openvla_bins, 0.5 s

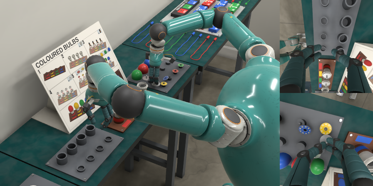R 66 -58 2041, -3 82 57, -22 55 -81, 0, tips 0 -8 146, 12 8 148, -12 5 146. L -147 104 1659, -1 82 57, -88 -28 38, 26, tips 0 22 146, 12 -21 147, -12 -21 146. Base. Camera 1143, 2 -82 -57

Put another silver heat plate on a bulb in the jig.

125 110 109 128 128 128 0 128 128 128 128 128 128 128 128 128 128 128 128 128 128 128 53 128 128 128 128 128 128 128 128 128 128 128 128
